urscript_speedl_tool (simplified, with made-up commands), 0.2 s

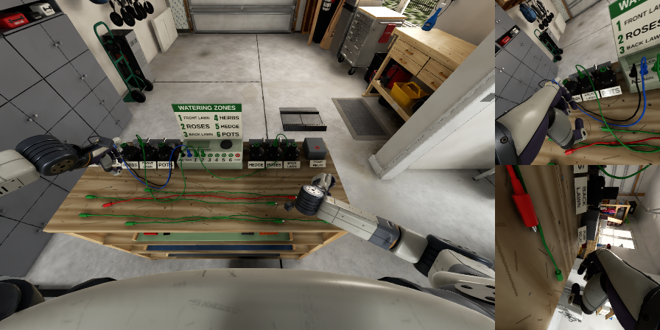R 334 597 318, 79 61 -2, 3 0 100, 10, tips 17 29 106, 18 65 108, 7 44 74, -10 40 66, -22 39 60. L -451 476 350, 10 99 4, 37 0 -93, 10, tips 17 -29 106, 17 -65 108, 6 -43 74, -10 -40 66, -22 -39 59. Base. Head 0 53. Camera 1524, 0 80 60, 100 0 0

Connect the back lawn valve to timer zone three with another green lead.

right: speedl(in_tool([0.041, 0.000, 0.038, 0.00, 0.00, 0.00]), a=5)
right: rq_move(228)
right: set_thumb([0.000, 0.000, 0.000])
right: set_index([0.000, 0.000, 0.000])
right: set_middle([0.000, 0.000, 0.000])
right: set_ring([0.000, 0.000, 0.000])
right: set_little([0.000, 0.000, 0.000])
left: speedl(in_tool([0.000, 0.000, 0.000, 0.00, 0.00, 0.00]), a=5)
left: rq_move(230)
left: set_thumb([0.000, 0.000, 0.000])
left: set_index([0.000, 0.000, 0.000])
left: set_middle([0.000, 0.000, 0.000])
left: set_ring([0.000, 0.000, 0.000])
left: set_little([0.000, 0.000, 0.000])
set_base([0.000, 0.000, 0.00])
set_head([0.00, 0.00])
